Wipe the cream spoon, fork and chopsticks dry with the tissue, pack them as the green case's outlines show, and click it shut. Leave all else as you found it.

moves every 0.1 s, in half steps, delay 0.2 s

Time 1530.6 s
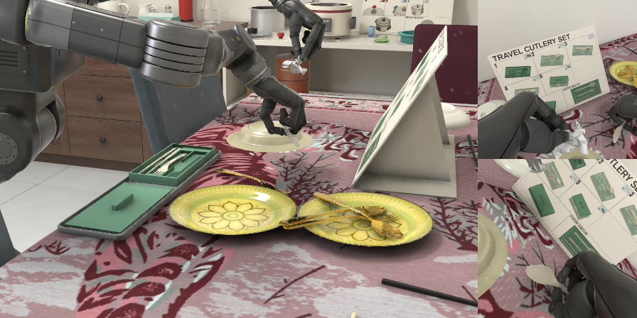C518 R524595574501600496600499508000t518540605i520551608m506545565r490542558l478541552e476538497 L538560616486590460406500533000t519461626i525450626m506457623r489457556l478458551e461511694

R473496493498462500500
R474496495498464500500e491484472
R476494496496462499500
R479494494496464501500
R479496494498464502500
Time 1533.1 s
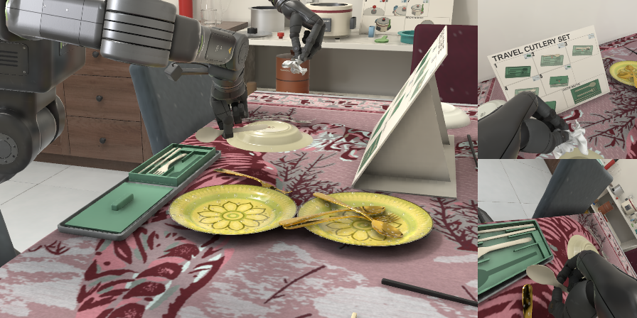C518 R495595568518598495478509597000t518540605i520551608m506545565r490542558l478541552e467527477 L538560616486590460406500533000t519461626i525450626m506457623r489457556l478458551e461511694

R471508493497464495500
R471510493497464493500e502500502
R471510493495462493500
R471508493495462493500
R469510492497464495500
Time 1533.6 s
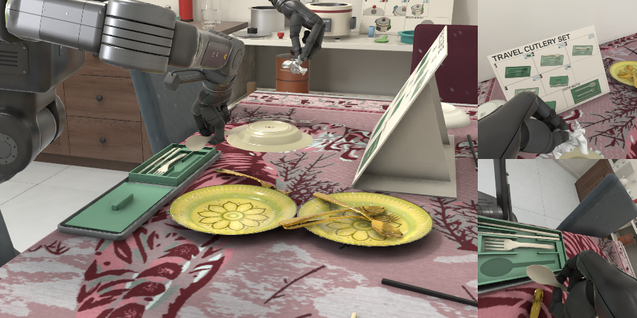C518 R488598566524597499448514584000t518540605i520551608m506545565r490542558l478541552e467528477 L538560616486590460406500533000t519461626i525450626m506457623r489457556l478458551e461511694

R469510492497464495500
R471510493497462495500
R471510493497462493500
R471510493497464493500
R469510490497464495500e505496507
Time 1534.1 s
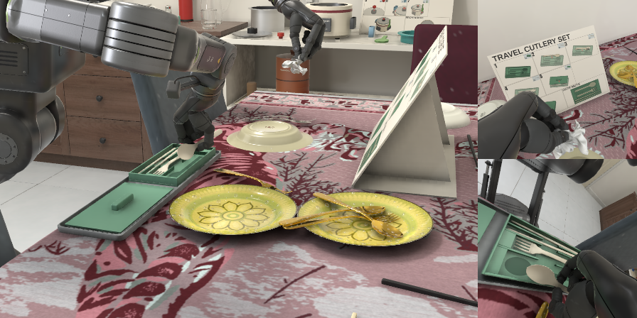C518 R481601565529596506423520561000t518540605i520551608m506545565r490542558l478541552e467530478 L538560616486590460406500533000t519461626i525450626m506457623r489457556l478458551e461511694

R473508491497466495500
R483504495497478495500
hold
hold
hold
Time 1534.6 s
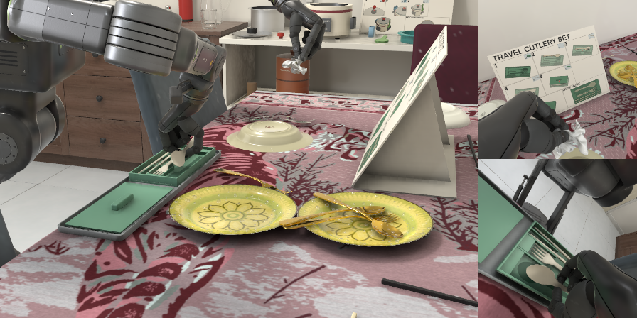C518 R476603563531595510412524541000t518540605i520551608m506545565r490542558l478541552e468530479 L538560616486590460406500533000t519461626i525450626m506457623r489457556l478458551e461511694

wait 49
R499504496496500497500
R497510491493502495500
R497512491493502495500
R499510494494502497500
R499510496
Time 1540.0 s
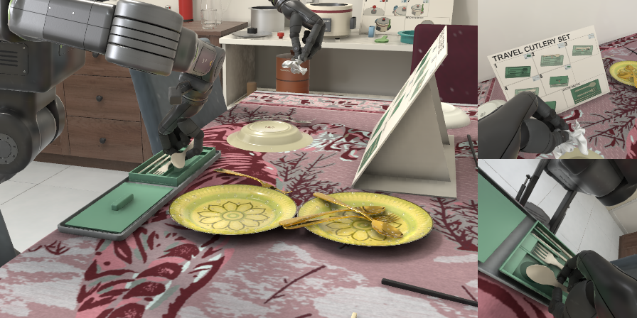C518 R476604562533594507413527541000t518540605i520551608m506545565r490542558l478541552e469530480 L538560616486590460406500533000t519461626i525450626m506457623r489457556l478458551e461511694

R498510498
R498510500
R498508500
hold
hold
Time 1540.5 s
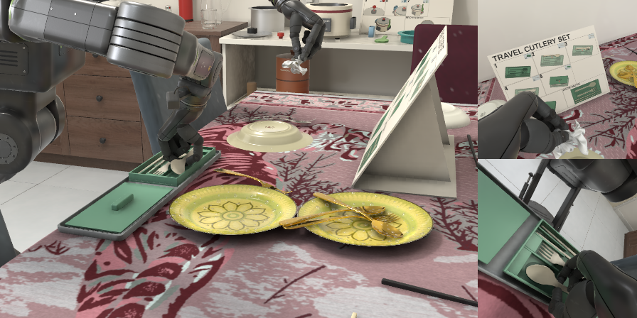C518 R476607562533594505414529542000t518540605i520551608m506545565r490542558l478541552e469531481 L538560616486590460406500533000t519461626i525450626m506457623r489457556l478458551e461511694

hold
hold
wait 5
R498500500t501501500i500498499
R496500499t500499500i500499500
R494500501i500501500
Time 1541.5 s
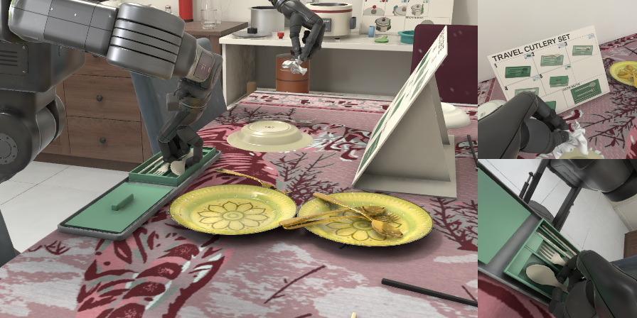C518 R476608562534594505414529542000t518540605i520551608m506545565r490542558l478541552e469531481 L538560616486590460406500533000t519461626i525450626m506457623r489457556l478458551e461511694

R494500501t500498500i500502500
R494498501t500498500i500503500
R494498501t500497501i500503500
Rt500493501i499509500m500499504r500500502l500499502
Rt500495501i499509500m500499506r500500504l501498503
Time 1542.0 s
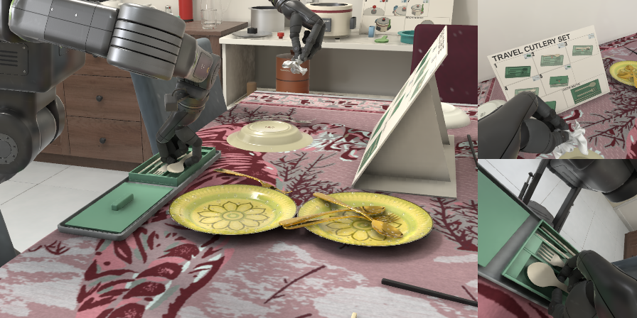C518 R475608562534594505414529542000t518537605i519555608m506545565r490542558l478541552e469531481 L538560616486590460406500533000t519461626i525450626m506457623r489457556l478458551e461511694

Ri498509500m500500506r500499503l501498503
Rt500498501i498508500m500500505r500500502l501498503
Rt500498501i498508501m500500502r500500502l501499503
Rt500497501m500500502r500500502l500500502
Rm500500502r500500502l500500502
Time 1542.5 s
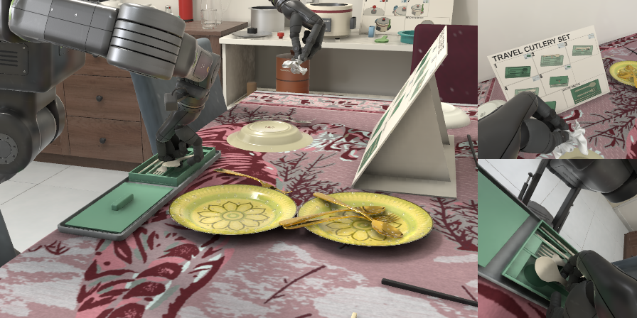C518 R475607562533594505414528542005t518533606i518561606m506544572r490541562l479538557e469531481 L538560616486590460406500533000t519461626i525450626m506457623r489457556l478458551e461511694

Ri498506502r500500502
Rt499497502i498506503r500500502
Ri498507503l500501501
Rt499496502
Ri498506503r500499501
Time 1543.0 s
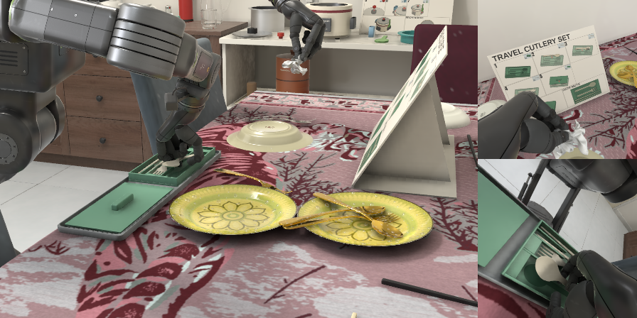C518 R475607562533594505414528542005t518533606i518562607m506544574r490541565l478538559e469531481 L538560616486590460406500533000t519461626i525450626m506457623r489457556l478458551e461511694

Rt499495502
hold
Rt499495502
R496502499498500498500
Rt499494502
Ri498506502
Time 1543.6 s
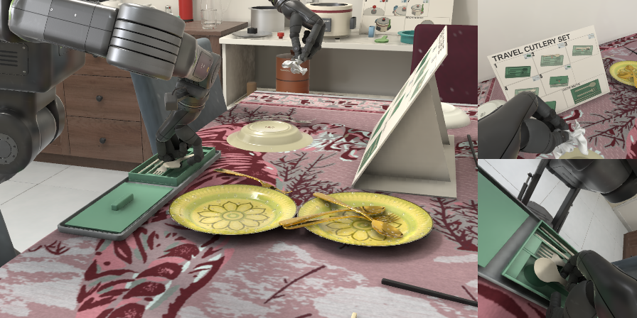C518 R475607562533594505414528542006t518532606i518562608m506544574r490540566l478539559e469531481 L538560616486590460406500533000t519461626i525450626m506457623r489457556l478458551e461511694

R496504499
Rt500498501
Rt501499501i499505501
Rt501499500
Rt501500500i499505500
Ri499504500
Rt501501500
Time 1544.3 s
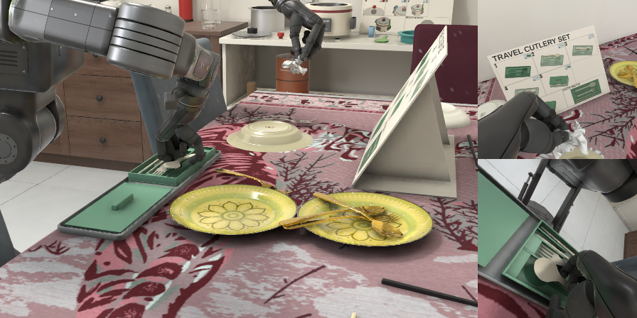C518 R475607562534594505414529542010t517529606i518564609m506544574r490540566l478539559e469531481 L538560616486590460406500533000t519461626i525450626m506457623r489457556l478458551e461511694

hold
Rt501501499
Rt500501499i499503501
Rt500502499
Rt500501501i499503502
hold
Ri499503502
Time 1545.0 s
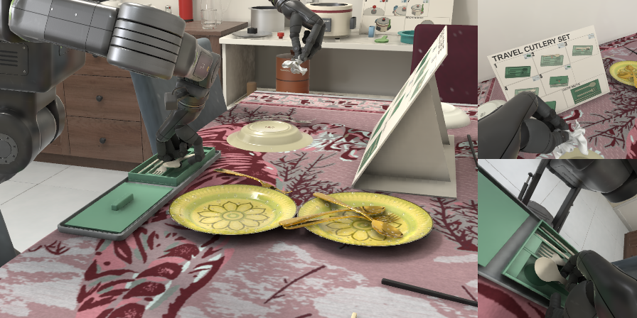C518 R475607562533594505414529542007t518531605i518563608m506544574r490540566l478539559e469531481 L538560616486590460406500533000t519461626i525450626m506457623r489457556l478458551e461511694

hold
Ri499502501
hold
Rt499500501
hold
Ri499502500
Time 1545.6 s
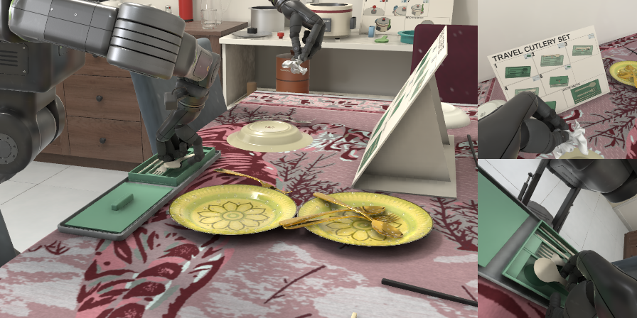C518 R475607562533594505414529542007t518531606i518563608m506544574r490540566l478539559e469531481 L538560616486590460406500533000t519461626i525450626m506457623r489457556l478458551e461511694

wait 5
Rt500499501
hold
hold
hold
hold
R498500500501498504500
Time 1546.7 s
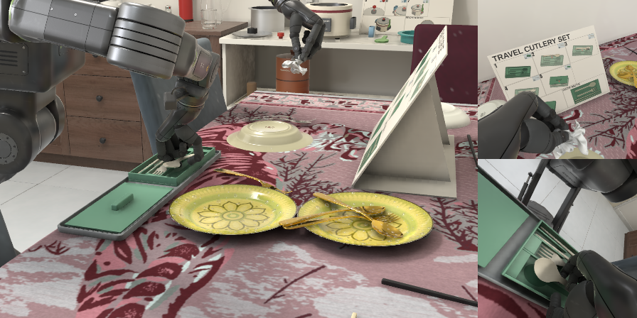C518 R475607562534594504414529542007t517532606i518563608m506544574r490540566l478539559e469531481 L538560616486590460406500533000t519461626i525450626m506457623r489457556l478458551e461511694

R498494498502498511500
R498490498502498513500t500498500
R498488498502498513500t501499500i500499500
R498488500504498513500t500500499
R498486498503498515500i500498499
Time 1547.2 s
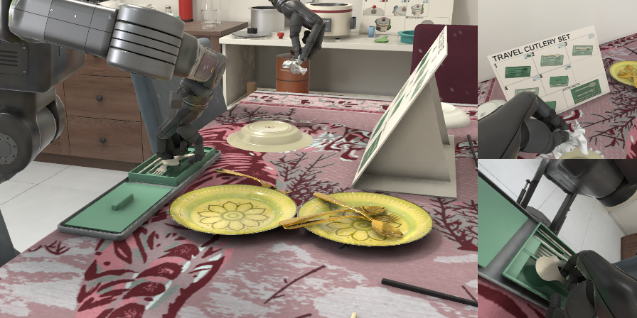C518 R474606562526596506411521541009t517530607i517565608m506544574r490540566l478539559e469532481 L538560616486590460406500533000t519461626i525450626m506457623r489457556l478458551e461511694

R498488498501498514500
R498488498502498513500t500501500
R498492500
hold
hold
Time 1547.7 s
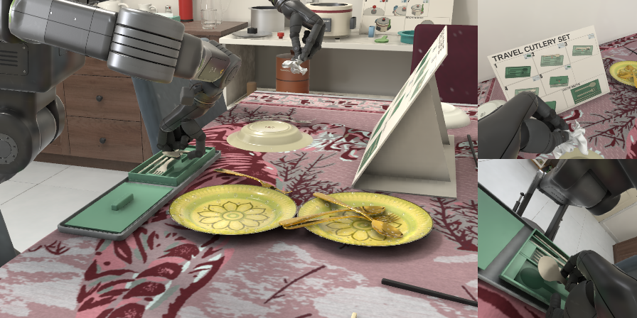C518 R474603562515598509409510540007t517531606i518563608m506544574r490540566l478539559e469533481 L538560616486590460406500533000t519461626i525450626m506457623r489457556l478458551e461511694

hold
hold
hold
hold
hold
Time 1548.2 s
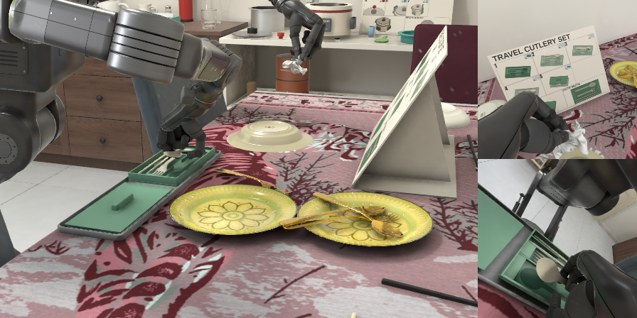C518 R474603562515598509409510540007t517531606i518563608m506544574r490540566l478539559e469533481 L538560616486590460406500533000t519461626i525450626m506457623r489457556l478458551e461511694

hold
hold
Ri501498501
hold
hold
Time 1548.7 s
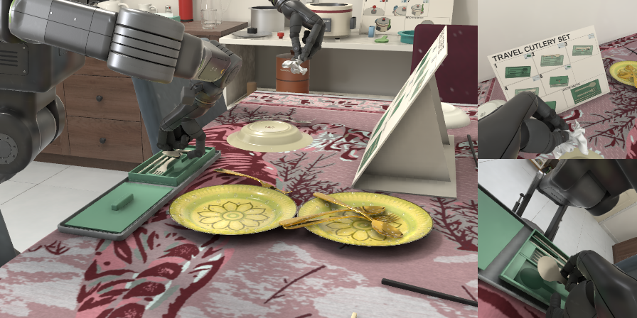C518 R474603562515598509409510540007t517531606i518563608m506544574r490540566l478539559e469533481 L538560616486590460406500533000t519461626i525450626m506457623r489457556l478458551e461511694

Ri501498501
hold
hold
Ri500498500
hold
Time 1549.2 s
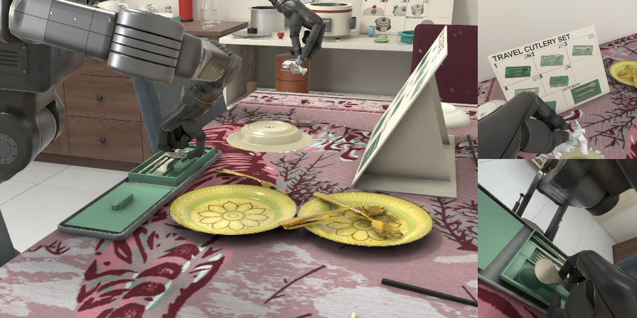C518 R474603562515598509409510540005t517532606i519560610m506544574r490540566l478539559e469533481 L538560616486590460406500533000t519461626i525450626m506457623r489457556l478458551e461511694

hold
Ri500498500
hold
hold
Ri500498500
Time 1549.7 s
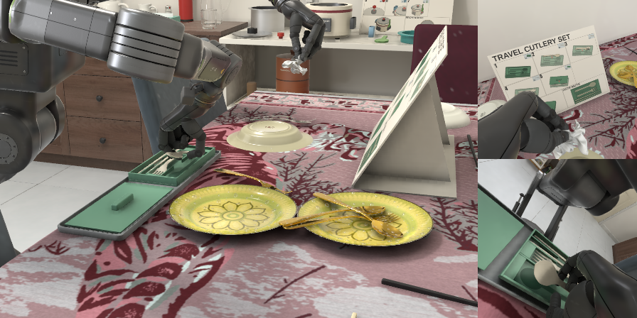C518 R474603562515598509409510540004t517532606i519558610m506544574r490540566l478539559e469533481 L538560616486590460406500533000t519461626i525450626m506457623r489457556l478458551e461511694

hold
hold
Ri500498500
hold
hold
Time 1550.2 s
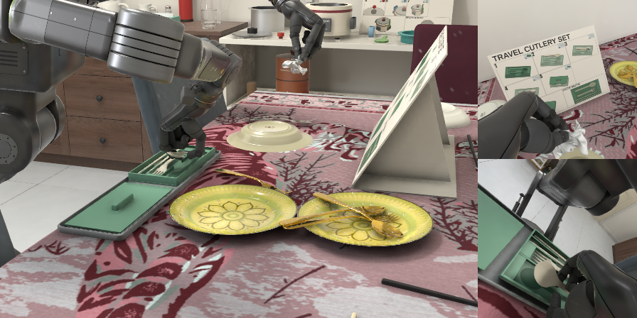C518 R474603562515598509409510540003t517532606i519555610m506544574r490540566l478539559e469533481 L538560616486590460406500533000t519461626i525450626m506457623r489457556l478458551e461511694

Ri500498500
hold
hold
Ri500498500
hold
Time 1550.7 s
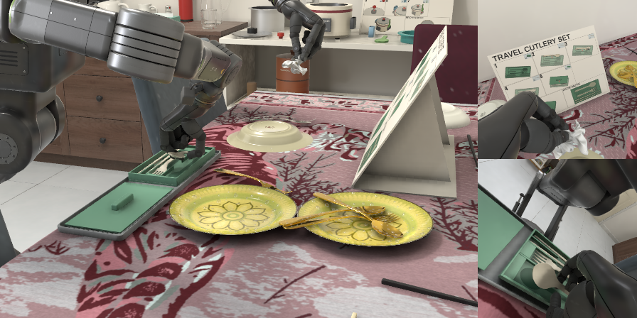C518 R474603562515598509409510540002t517532606i519553610m506544574r490540566l478539559e469533481 L538560616486590460406500533000t519461626i525450626m506457623r489457556l478458551e461511694

hold
Ri500498500
hold
hold
Ri500498500
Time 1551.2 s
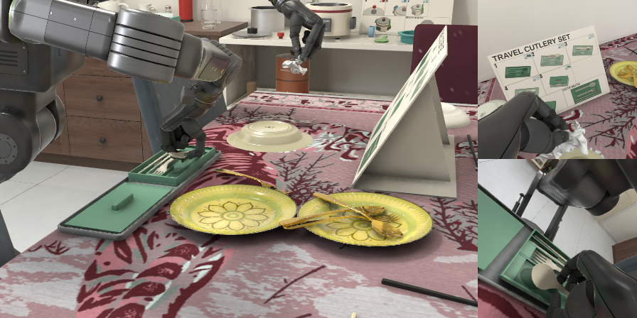C518 R474603562515598509409510540001t517532606i519551610m506544574r490540566l478539559e469533481 L538560616486590460406500533000t519461626i525450626m506457623r489457556l478458551e461511694

hold
hold
Ri500498500
hold
hold
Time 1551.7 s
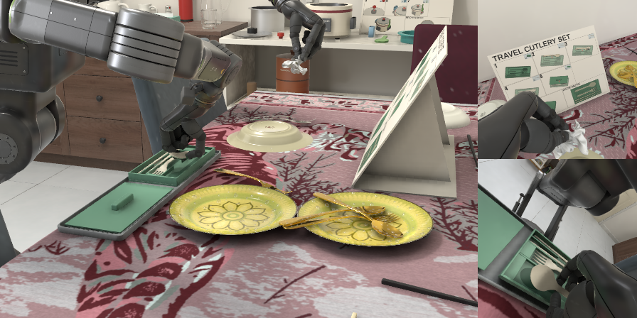C518 R474603562515598509409510540000t517532606i519549610m506544574r490540566l478539559e469533481 L538560616486590460406500533000t519461626i525450626m506457623r489457556l478458551e461511694

Ri500498500
hold
hold
Ri500498500
hold
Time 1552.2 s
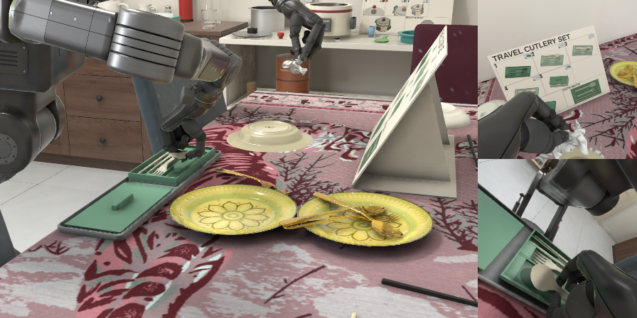C518 R474603562515598509409510540000t517532606i519547611m506544574r490540566l478539559e469533481 L538560616486590460406500533000t519461626i525450626m506457623r489457556l478458551e461511694

hold
Ri500498500
hold
hold
Ri500500501
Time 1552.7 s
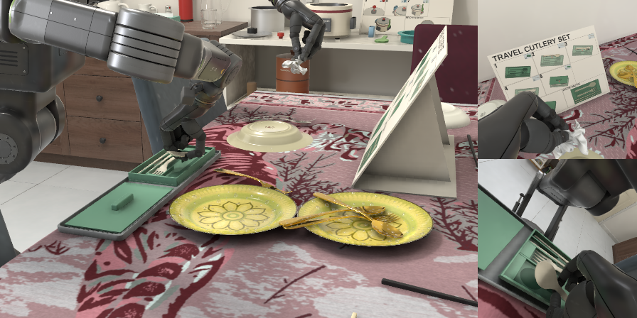C518 R474603562515598509409510540000t517531606i520545611m506544574r490540566l478539559e469533481 L538560616486590460406500533000t519461626i525450626m506457623r489457556l478458551e461511694

hold
hold
Ri500500501
hold
hold
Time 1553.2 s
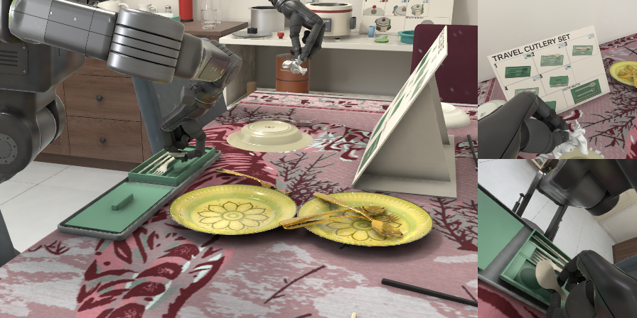C518 R474603562515598509409510540000t517531606i519545612m506544574r490540566l478539559e469533481 L538560616486590460406500533000t519461626i525450626m506457623r489457556l478458551e461511694

Ri500501501
hold
Ri500501501
Ri500501501
hold
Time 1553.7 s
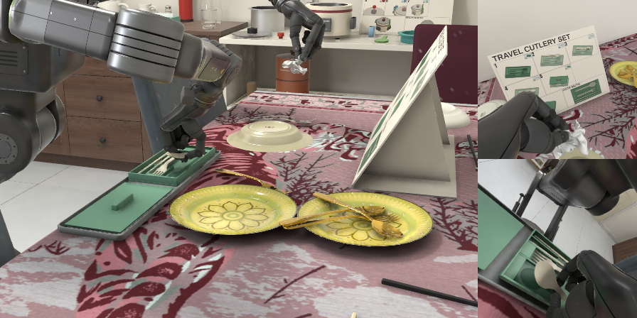C518 R474603562515598509409510540000t517531606i519546614m506544574r490540566l478539559e469533481 L538560616486590460406500533000t519461626i525450626m506457623r489457556l478458551e461511694

hold
Ri500501501
hold
hold
hold
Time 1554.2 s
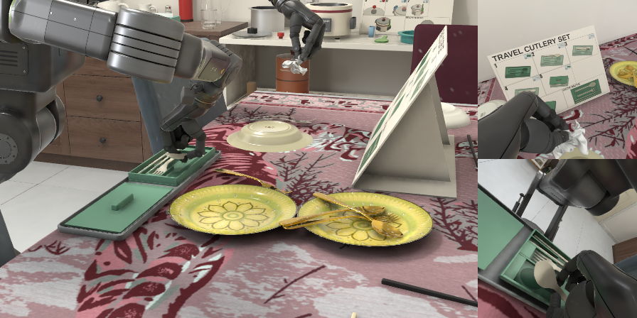C518 R474603562515598509409510540000t517531606i519547615m506544574r490540566l478539559e469533481 L538560616486590460406500533000t519461626i525450626m506457623r489457556l478458551e461511694

R502498498t500505500i499508495
R505498497t500499500i498517494
R507498497t500493500i498520493
R507498497t499487501i497520497
R507498497t498483503i497518501
